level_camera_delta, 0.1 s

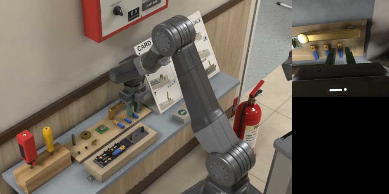R -43 1167 1347, 0 100 0, 68 0 73, 28. Base. Camera 1204, 0 63 78, 100 -1 0

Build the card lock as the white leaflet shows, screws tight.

R500506500500500500500 B500500500
